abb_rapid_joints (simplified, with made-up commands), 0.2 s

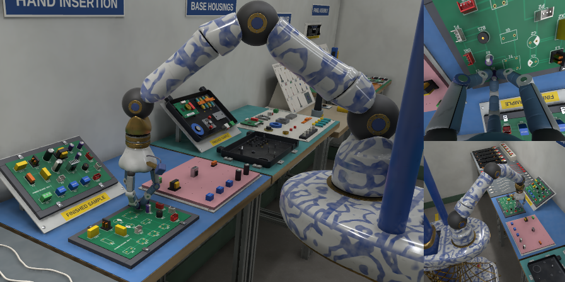R joints -32 49 5 84 -5 47 -16, 500 312 22, 0 0 -100, 58 81 0, 9, tips 0 -13 147, 10 6 147, -11 6 147. Torso joints 510. Base. Camera -248 958 510, 60 -74 -31, -77 -64 5
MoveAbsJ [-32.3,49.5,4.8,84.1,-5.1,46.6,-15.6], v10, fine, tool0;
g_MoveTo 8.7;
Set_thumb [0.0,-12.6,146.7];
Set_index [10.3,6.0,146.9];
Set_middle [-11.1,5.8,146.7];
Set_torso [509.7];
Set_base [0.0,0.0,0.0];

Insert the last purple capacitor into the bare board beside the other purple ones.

MoveAbsJ [-32.3,49.5,4.8,84.1,-5.1,46.5,-15.6], v10, fine, tool0;
g_MoveTo 10.5;
Set_thumb [0.0,-14.1,146.8];
Set_index [11.5,6.6,147.1];
Set_middle [-12.2,6.4,146.8];
Set_base [0.0,0.1,0.0];
